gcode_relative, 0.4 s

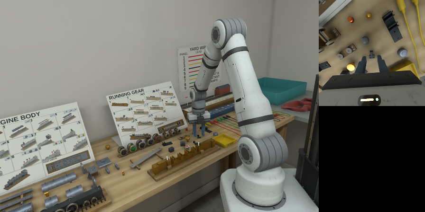R 225 -410 885, 0 0 -100, -98 -21 0, 32. Base. Camera 289 590 1403, 13 -94 -33, -99 -11 -9

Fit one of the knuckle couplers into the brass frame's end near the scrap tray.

G91 G1 X0.7 Y-0.3 Z-10.0
